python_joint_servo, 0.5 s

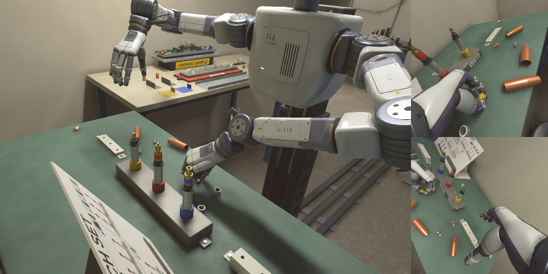R joints 72 82 -59 123 88 -66 12, 465 -302 231, 0 0 -100, 86 50 0, 96, tips 15 -12 123, 21 106 124, 4 106 125, -13 107 122, -28 104 102. L joints 81 37 -111 117 41 -38 71, 439 4 18, -15 -21 -97, -80 60 -1, 13, tips 15 -33 124, 24 -60 125, 6 -61 125, -9 -40 61, -21 -40 55. Torso joints 688. Base. Camera 879 488 502, -60 -64 -48, -75 66 7
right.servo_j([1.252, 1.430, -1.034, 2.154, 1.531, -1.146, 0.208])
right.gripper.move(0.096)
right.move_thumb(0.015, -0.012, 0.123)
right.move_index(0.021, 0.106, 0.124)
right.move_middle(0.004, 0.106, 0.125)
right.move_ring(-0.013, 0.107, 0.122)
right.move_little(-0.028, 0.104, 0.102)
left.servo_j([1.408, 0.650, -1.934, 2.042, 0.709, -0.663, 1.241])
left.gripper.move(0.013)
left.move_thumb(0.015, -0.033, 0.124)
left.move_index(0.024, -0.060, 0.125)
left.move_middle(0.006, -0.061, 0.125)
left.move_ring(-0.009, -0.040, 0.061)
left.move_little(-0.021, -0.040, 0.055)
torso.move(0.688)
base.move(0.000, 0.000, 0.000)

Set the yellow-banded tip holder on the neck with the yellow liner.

right.servo_j([1.252, 1.431, -1.034, 2.154, 1.532, -1.145, 0.206])
left.servo_j([1.442, 0.633, -1.935, 2.051, 0.737, -0.699, 1.228])
left.gripper.move(0.000)
left.move_thumb(0.016, -0.047, 0.120)
left.move_index(0.022, -0.053, 0.123)
left.move_middle(0.006, -0.054, 0.122)
left.move_ring(-0.010, -0.041, 0.057)
left.move_little(-0.021, -0.042, 0.052)
